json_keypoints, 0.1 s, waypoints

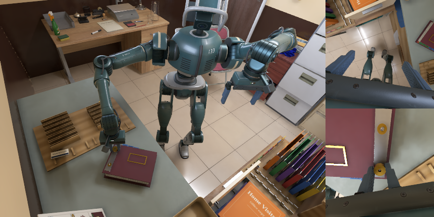R 507 -421 80, 0 0 -100, 7 -100 0, 26. L 492 86 420, 0 0 -100, 0 -100 0, 110. Base. Camera 986 -265 889, -68 8 -73, 4 100 8
{"right": {"points": [506.6, -420.8, 200.3, 504.8, -398.3, 80.2, 508.2, -443.9, 80.3]}, "left": {"points": [491.6, 86.2, 540.1, 491.6, 21.2, 420.1, 491.5, 151.2, 420.1]}, "base": [0.0, 0.0, 0.000]}

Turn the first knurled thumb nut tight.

{"right": {"points": [506.9, -420.8, 200.9, 507.2, -403.3, 80.9, 506.4, -438.9, 81.0]}, "left": {"points": [491.9, 86.3, 540.3, 492.0, 21.3, 420.3, 491.9, 151.3, 420.3]}}
